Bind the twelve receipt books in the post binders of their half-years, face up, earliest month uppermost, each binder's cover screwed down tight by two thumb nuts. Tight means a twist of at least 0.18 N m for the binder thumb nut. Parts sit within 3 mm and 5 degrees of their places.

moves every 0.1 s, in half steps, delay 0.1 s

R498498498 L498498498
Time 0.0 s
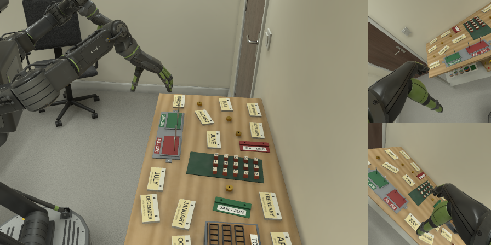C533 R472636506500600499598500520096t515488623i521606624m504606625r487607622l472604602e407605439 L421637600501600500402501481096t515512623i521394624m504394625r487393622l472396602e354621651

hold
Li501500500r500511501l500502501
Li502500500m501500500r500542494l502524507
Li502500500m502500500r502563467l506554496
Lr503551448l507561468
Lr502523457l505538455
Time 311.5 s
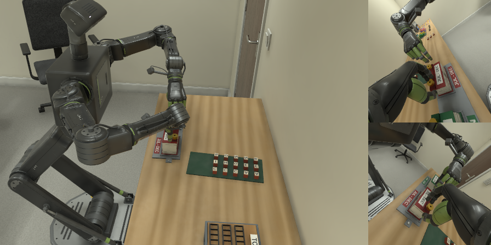C533 R489691517498599517482483597033t515523624i523571625m506571625r490540566l478539559e439646437 L490692552500598478495522598033t516477624i524429625m506429625r490460564l478461558e474645658

R518502541486404493500e615484597 L490544506494510498500
R507510530492400494500e599496597 L492542502l501500501
R501518514496400496500e576504588 L494532500
R498524504498406498500e560510579 L496526500500500500500
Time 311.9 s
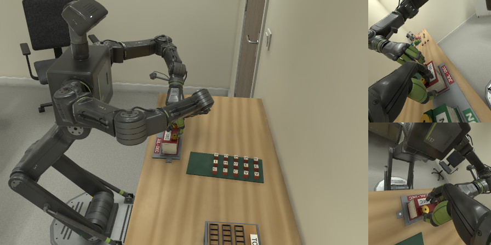C533 R492693523494600505423492563033t515523624i523571625m506571625r490540566l478539559e462643456 L488700553499597474504526597033t515477624i524429625m506430625r490460566l479461559e473658661

R498524500500422500500e543510564 L498516498m500499500
R498514500500456500500 L498514502
hold
R500500498500498500500 L498512500i500501500m500499502
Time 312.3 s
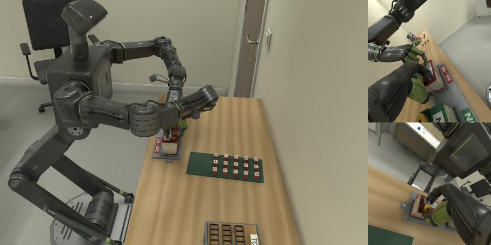C533 R492697524492600502403492522033t515523624i523571625m506571625r490540566l478539559e471645469 L488702553499596473504527596034t515477624i524428625m506429624r490460566l479461559e473660662

R500500498500500500500 Lm500499502
hold
Li500501500
Rt500502500i500498500m500498500 Lm500498502
R500500500t500505500i500495500m500495500 Lm500497502
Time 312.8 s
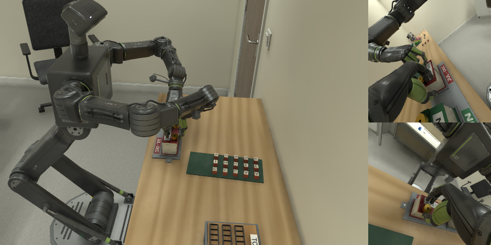C533 R492697524492600502403492522033t515523624i523571625m506571625r490540566l478539559e471645469 L488702553499596472504528596033t515477624i524429625m506430624r490460566l479461559e473661662

R500504504500502500500t501510498i500496499m500496499r500500499l501500499 Li500502500m500497503
R500504504500504500500t500502500i500496500m500495500r500501500l501500500
R500500502t500498500i500496500m500496500
R498498502500504500500m500496501r500500501l500500501 Lm500496503
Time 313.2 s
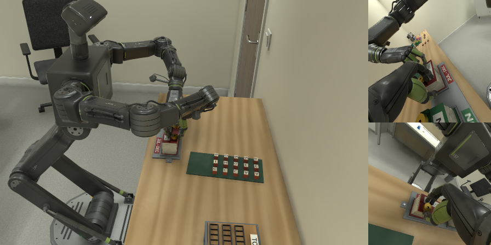C533 R493698524493600502403492523024t516526624i523566625m506566625r490540566l479539559e471645469 L488702553499596472504528596033t515477624i524429625m506430625r490460566l479461559e473661662

R498500500i500496500m500496500
R498500498500520500500t500510498i500497499m500497498r500500499l500500499
R500500498500542500500t501523494i499492497m500492496r500500497l500500498 Lm500495503
R500498498500568500500t503532489i498487495m500488494l501500497e465498448
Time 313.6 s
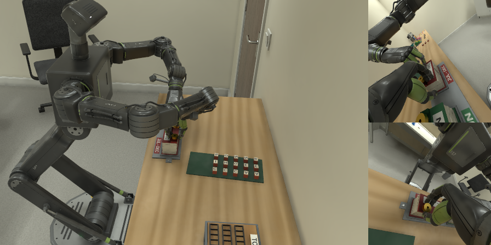C533 R493698524493600502406492534020t515527624i524562625m506561624r490540566l479539559e471646468 L488702553500596472504528596033t515477625i524430625m506430625r490460566l479461559e473661662

R498498498500590500500i498487495r500500497
R498498498500602500500t506529489i498485495m499489496r500500497l501501497e434496419
R498496498502606500500r500500497 Li499500500m500495503
R498496498502606500500t508528489i497486495m499489495r500500497l500500498e420488428
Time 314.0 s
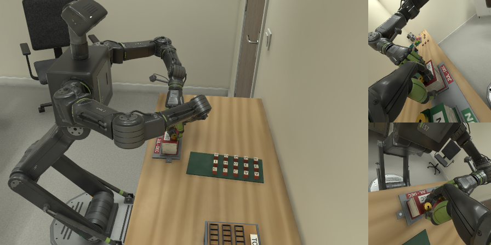C533 R493698524496600505446493584015t512530624i525561625m506559624r490540562l479540555e461645454 L488702553500596472504528596032t515477624i524430625m506430625r490460566l479461559e473661662

R498496500502606500500t508527490r500500497l500500498 Lm500494503
R498496500502596500500t512524492i497489496m500490496l500500498
R498496498502584500500t515521493i497490496m499492496r500501497l500501498e447466473
R494494500500574500500t518517495i498492498m499494498 Lm500494503
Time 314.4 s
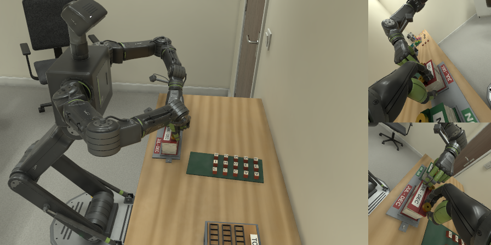C533 R494698524502600507515493599010t505533622i524560625m506557623r490540559l479540553e445643442 L488702553500596472504528596033t515477625i523430625m506430625r490460566l479461559e473661662

R490494500500568500500t510510497i498494498m500499499l500501499 Li501500500
R488496503502562502500t509507498i499495498m501502501r499501499l500501499
R486496507502558502500t507505499i499495498m501503501e492484502
R488498509500558502500t508504500r499501499l500501499e502494502 Lm500493504
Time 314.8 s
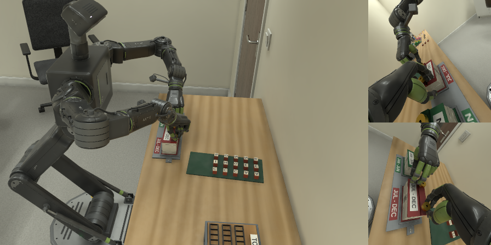C533 R494698523505600506560492580009t507535622i524562625m506555623r490541557l478541551e438635439 L488701553500596472504528596032t515477625i524430625m507430625r490460566l479461559e473660662

R488498509500564502500t509506499i499494498m500500499r500502499e514494509 Lm500492504
R488498509500568502500t509509498i499493498m500498499e529490521
R490498510500572500500e546486532
R490498510498584500500t510511496i498491497m500496498e569478555 Lm500491504
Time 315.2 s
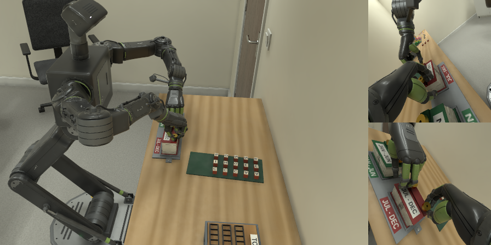C533 R494698522507600503590493542009t507536622i524563625m506556622r490543556l478542551e440634441 L488702553500596473504527596032t515477624i524430625m507431625r490460566l479461559e473660662

R493498512498594500500t510512496m500497499e588468580 Lm500490504
R495498512500602500500t510514496i498488497m500495499e595466601
R495498512500602498500t510515496m500495499e592474612 Li500499500
R496498510498586498500e571482599 Lm500489504
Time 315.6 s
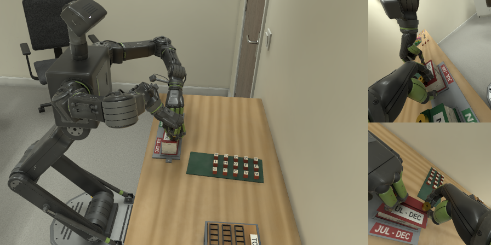C533 R493698522507600498596492474007t506537621i524562625m506555623r490543556l478542551e456628455 L488701553500596473504527596032t515477625i524430625m506431625r490460566l479461559e473660662

R498498510498564500500t510512497e548490576
R498498510500536500500t509507499i499490498m500498500 Lm500489504
R498498508500512500500t509504500i499492498m500499500
R500498508500502500500t509501500i499493498m500500501 Lm500489504
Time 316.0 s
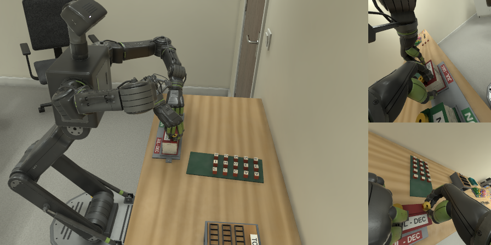C533 R493698523507600495579492439008t507537622i525563626m506556624r490543556l478542551e466626470 L488702553500596473504527596033t515477624i524429625m506430625r490460566l479461559e473660662

Rt508500500i499494498m500501500r500499501l500499501
Rt505500500i499496499
Rt501501500i500499500r500500501l500500501 Lm500488504
R500496508502494500500t499500500i500501500r500501499l500501499
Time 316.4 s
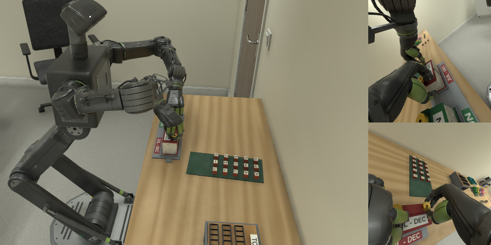C533 R493698523507600495578491439010t508535622i525564626m506557624r490542557l478541551e466626470 L488702553500596473504527596033t515477624i524429625m506430625r490460566l479461559e473660662

R500496508502474500500t500498500i500503500m500503500
R502496506500450500500t501496500i500504499m500504500 Li500501500
R502494506500424500500t505488501i499508499m501512500r500499502l501498503
R502494504502404500500t507488501i499506499m501512500r500498506l501497504e425518404
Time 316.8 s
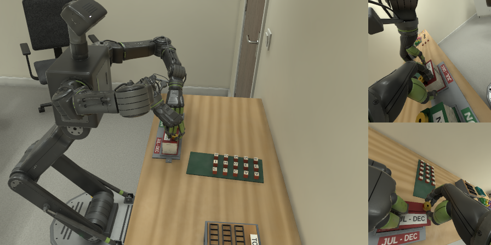C533 R493698524507600496591492460018t507532623i525568626m506562624r490543556l478542551e464626465 L488702553500596472504528596034t515477624i524429625m506429625r490460566l479461559e473660662

R500494500502398500500t506493501i499502499m501511500r500498504l501499504 Li499501500m500489504
R498494496502398498500i500499500m500503501r500497504l501498503 Lm500490504
R500496496502410498500m500499501r500498504l501499505e423520436
R502498496502422498500t501500501m500497501 Li500501500m500491504
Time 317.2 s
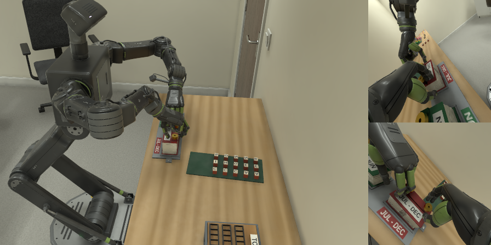C533 R493697524507600502595493531035t514523624i524571625m506574625r490540561l479539556e447632446 L488702553500596472504528596034t515477624i523429626m506427626r490460566l479461559e473661662

R502498498502430500500m500498500
R502498498502434500500r500501501 Lm500492504
R504496500500438498500r500501501 Lm500493503
R504498500500440498500r500501501e506532494 Li500499500
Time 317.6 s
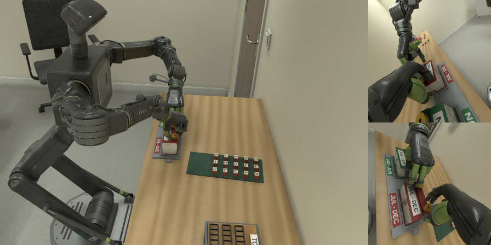C533 R493697524505600505568493573034t515522625i524571625m506571625r490540565l479539559e438633440 L488701553500596472504528596034t515477624i523430626m506427626r490460566l479461559e473661662

R502500500500438498500r500500501e514560491 Lm500493503
R500500498500430500500e524566499 Lm500494503
R500498500502422500500e537564510 Lm500494502
R500500502502414500500 Lm500494502
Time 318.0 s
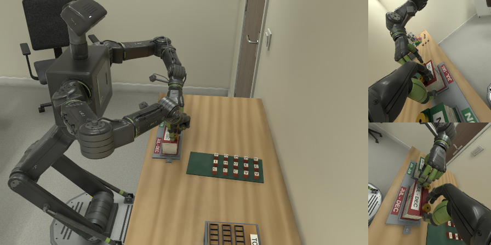C533 R493697524502600507526493596034t515522625i524571625m506571625r490540566l479539559e441643439 L488701553500596472504528596034t515477624i523429626m506428626r490460566l479461559e473661662

R500500502500404500500
R498500502500396498500e577512560 Lm501495502
R498502502500394498500
R498502502500408500500
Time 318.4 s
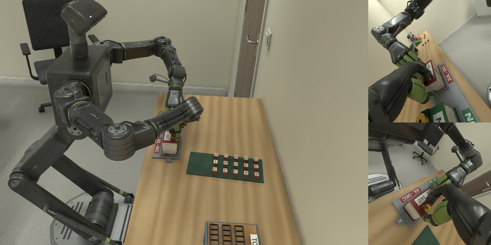C533 R493697524497600507456492590034t515522625i524571625m506571625r490540566l479539559e454650448 L488702553500596472504528596034t515477624i523429626m507428625r490460566l479461559e473660662

R498502502500428500500e551498558 Lm500496503
R496502498498456498500 Li500501500
R496500498498482498500
R498500498 Lm500497502
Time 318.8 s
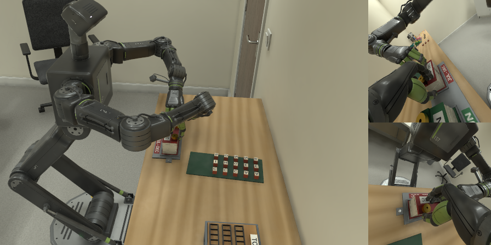C533 R493697525494600505421492561034t515522625i524571625m506571625r490540566l479539559e465651459 L488702553500596472504528596034t515477624i523429626m507427626r490460566l479461559e473661662

R500500498500500500500
Lm500498502
hold
hold
R500500498t500506500i500491500m500492500
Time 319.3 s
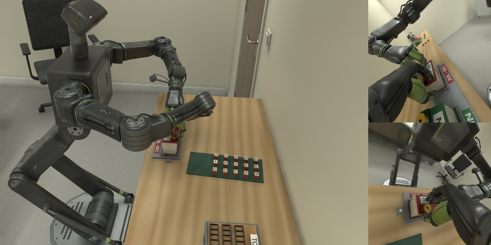C533 R493697525494600505421492561034t515522625i524571625m506571625r490540566l479539559e465651459 L488702553500596472504528596034t515477624i524430626m506428626r490460566l479461559e473661662

R502500498500502500500i500490500m500490500 Li500499500m500499502
R502500498500504500500t500506500i500494500m500495500
R500498500500504500500t500502500
R498498500500504500500t501509498i499497499m500498499r500501499
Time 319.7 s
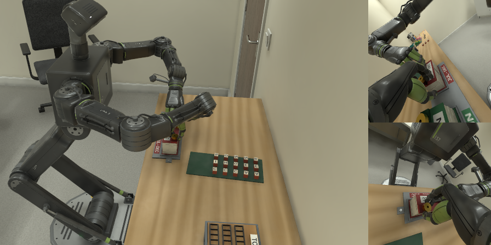C533 R494698524494600505422492563021t515527625i524563626m506563625r490540566l479539559e465651459 L488701553500596472504528596034t515477624i524429626m506428626r490460566l479461559e473661662

R498500500500506500500t502517495i498493497m499494497r500500497l500500498 Lm500499502
R498500500500524500500t501515496i499494498l501500497 Li500501500
R498498500500548500500t502516495i499492498m500495498r500500497 Lm499500501
R498498500500576500500t503519494i499491497m500495498r500500497l501501497
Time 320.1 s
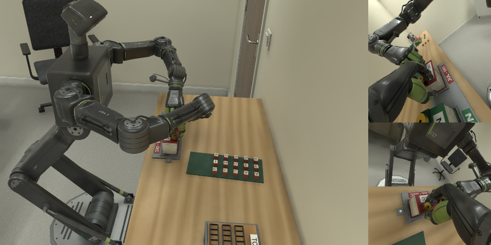C533 R494698524495600505431493572017t514529624i524562625m506561624r491540563l479539557e464651457 L488701553500596472504528596034t515477624i524429626m507428626r490460566l479461559e473661662

R498498500500594500500t504522492i498489496m500494497e431490433
R498498500500602500500t504524491i498488496m500492497r500500497l500500498
R498496500502602500500t508527490i497487496m500491496r499500497l500500498 Li500499500
R498496500502592500500t512527489i497486495m499490496l500500498e436478457
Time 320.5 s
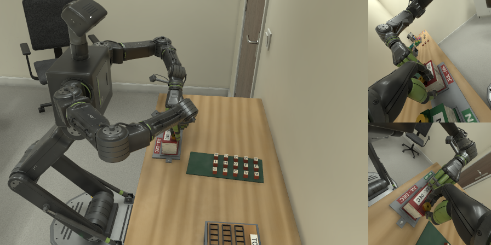C533 R494698524499600506492494599014t508532623i524561625m506560623r491540560l479539554e451650445 L488702553500596472504528596033t515477624i523430625m506429625r490460566l479461559e473661662

R496496500502582500500t515528489i497483494m499489496r500501498l500501498 Lm500500502
R492496502500574500500t510521493i498486496m499493498e465464486 Li501499500
R490496504500570500500t509517494i498487496m500498499l500501499e476468491
R490496506500568502500t509513496i498490497m501500500r499501499l500501499e490484496
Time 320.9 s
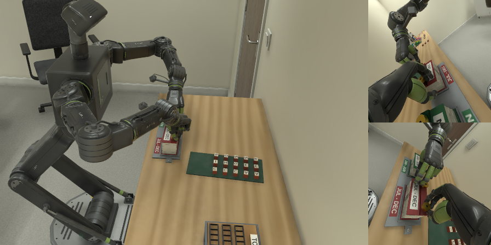C533 R495698523504600506549493587006t506536622i524561625m505553622r491541557l479540552e440645438 L488702552500596472504528596033t515477624i524429625m506429625r490460566l479461559e473660662

R492498506500568502500t510507499i498493498m501502501e506504504
R492498506500570502500t510504500i498495498m501503501r499501499l500501499e518508509 Li499501500
R490498508498574500500t510502501i499496499m500503502r500502499e537500520
R492498510498582500500t509500501i499496499m500504502r500501501l500500501e560488539
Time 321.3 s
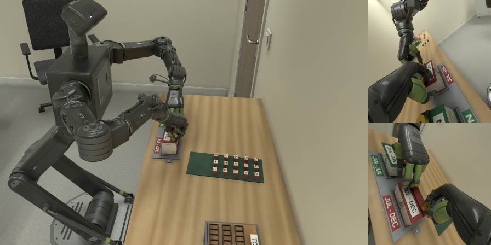C533 R494698523506600504586493551009t506535622i524562626m506556623r490542556l478542551e440644438 L488701552500596472504528596033t515477624i524429625m506430625r490460566l479461559e473661662

R494500510498592500500t509499501i499496499r500500503l501499502e583478562 Lm500498502
R494500510498600500500t509499501i499497499r500499504l501499503e598474583
R496500508498604500500t509499501m500501500r500499504l501499503e601478603
R498500508498598500500t508502500l500499503e587482600 Lm500498502
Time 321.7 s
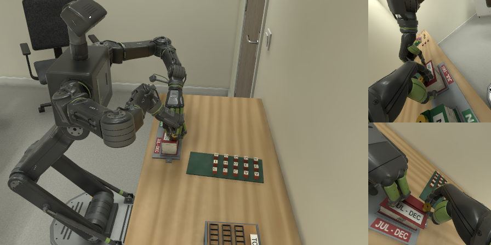C533 R494698523507600499599493485014t507532623i524563626m506560625r490542559l479541554e455640449 L488701552500596472504528596033t515477624i523430625m506430625r490460566l479461559e473661662

R498498508498580500500t508505500i499495499m500499500l500499501e560468589
R498498506498554500500t507509498i499493498m500497499r500500498l500500499e535464568
R500498504498526500500t507512497i499490497m500495498l501501498
Rt507510497i499490497r500501497l501501498
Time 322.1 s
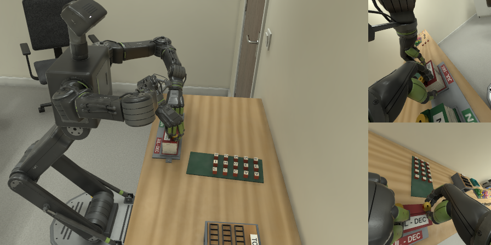C533 R493698523506600496579493440014t508533623i524563626m506560625r490541560l478540555e467634466 L488701553500596472504528596033t515477624i523430625m506429625r490460566l479461559e473661662

Rt506509498i499491498m500497499r500501497l500501498
Rt506508498l500501498
Rt503504500i499496499m500499500r500500499l500500499e500492508
R502496506t500501500i500500499m500499500r500500501l500500501
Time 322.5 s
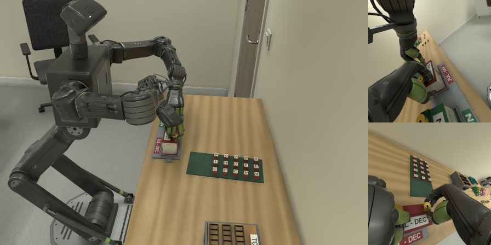C533 R493698523506600496579493439013t508533623i525563626m506559624r490542557l478541552e468634468 L488702553500596472504528596033t515477624i523430625m506429625r490460566l479461559e473660662

R500494506498490500500t500498500i500502500m500502500e494482500 Lm501498502
R500492504498470500500t501496500i500504500m500504500
R502492502500446500500t503491500i500508499m500510499r500500502l500500501
R502494500502424500500t506490501i499507499m500510500l500500502e444508423
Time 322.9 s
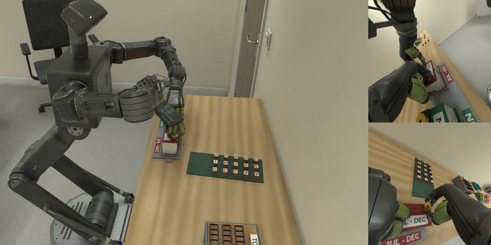C533 R493697524506600496587492451020t507530623i525567626m506563625r490542558l478541553e466631466 L489702553500596472504528596034t515477624i523429625m507428625r490460566l479461559e473661662

R498496498502410498500t506493501i499504500m500509500l501498503 Li501500500m500500501
R498494498500404498500t505498501i499500500m500503501r500500502l501498503
R500498498500412498500l500499502
R502500498502430498500i500499500m500498500r500500502l500500502e435520447 Lm499500501
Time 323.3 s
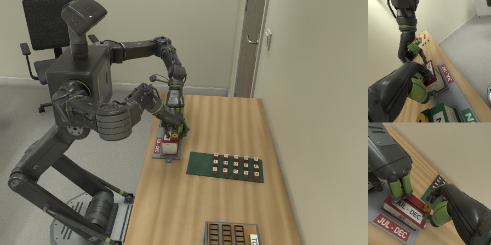C533 R494697524508600500599492513035t514522624i524572625m506572625r490542561l479539556e452635449 L489702553500596472504528596033t515477624i524430625m507428625r490460566l479461559e473660662

R500502500502452498500r500500502 Li500499500
R500500500l501500502 Lm499500502
R500500500500494500500r500500502
Rt501500500
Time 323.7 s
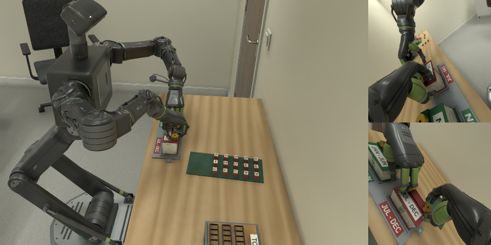C533 R494697524508600503591491541033t514523624i524571626m506571625r490542563l479539558e443638441 L488702553500596472504528596033t515477624i524429625m506429625r490460566l479461559e473661662

Rl500500501
R500500500t501511500i500489500m500490500r500498502
R500502498500502502500t501507498i500496499m500497499
R502504496t500503500i500496500m500498500r500499501 Lm500500502
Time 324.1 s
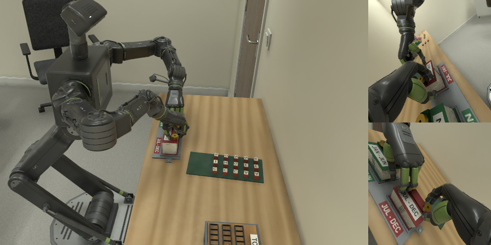C533 R494697524508600503591492541024t515527625i524566626m506566625r490541565l479539559e443638441 L488702553500596472504528596033t515477624i524429625m506429625r490460566l479461559e473661662

R502502498500502500500t500499500i500495500m500496500
R502500500500504500500t499498501i500496501m500496501
Ri500497500m500495500
R498498500500502500500t500507498i499496498m500498499 Lm501500501
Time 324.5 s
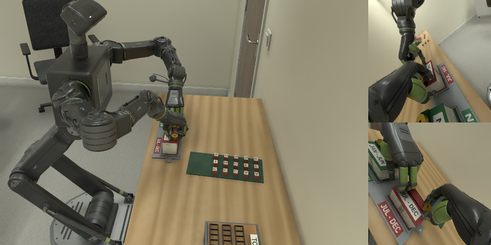C533 R494698523507600503592492539022t515526625i524563626m506562625r490540566l479539560e443638441 L488701553500596472504528596033t515477624i524429625m506429625r490460566l479461559e473661662

R498500500500502500500t501516496i499491497m500495497r500500497l500500498
R498500500500508500500t501519495i498490497m500494497l501500497
R498500500500522500500t501520494i498488496m500492496r500500497
R500500500498540500500t502522492i498487495m500491496r500500497l501501497 Lm500501502
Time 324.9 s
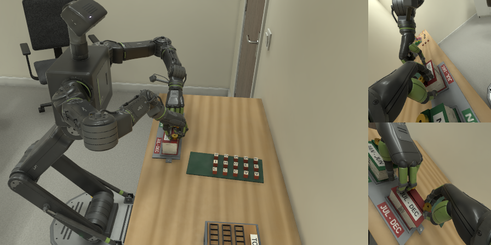C533 R494698523507600503594493534018t515529624i524562626m506561624r490540563l479539557e443638442 L488702553500596472504528596034t515477624i524429625m507429625r490460566l479461559e473661662

R500500500498556500500t503522492r500500497
R500500500498566500500r500500497l500500498e561476555
R500500500498568500500t504525491i496486495m499490496r500500497l500500498
R500500500498570500500t505528489i496485494m499488495l500500498
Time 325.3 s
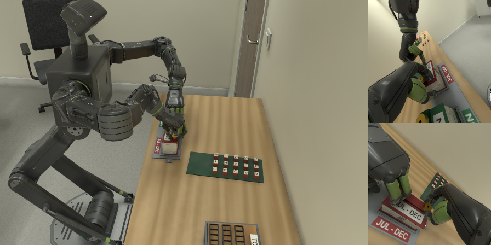C533 R494698523507600499599492493016t514529624i525561625m507560624r490540560l479540555e453635449 L488701553500596472504528596034t515477624i524429625m507429626r490460566l479461559e473661662

R500500498500570500500t506531487i496483493m499487494r500501498l500501498e556484571
R500500498500564500500l500501498
R500500498498552500500r499501498
R500500498498536502500m500488494r499501499l500501499 Lm499502501
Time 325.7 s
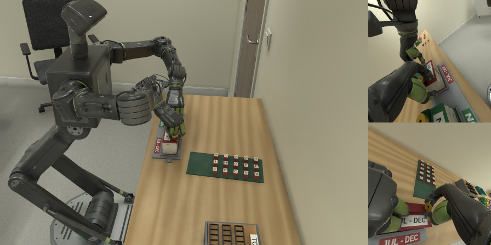C533 R494698523507600496585492448016t514530624i524561625m506560624r491541558l479541552e465632464 L488701553500596472504528596034t515477624i524429625m507428626r490460566l479461559e473660662

R500500498500518502500
hold
R500500498500500500500t506531487m499488494r500502499 Lm500502500
Rt506528489i497484494m499489495
Rt503516495i498491497m499494497r500501500
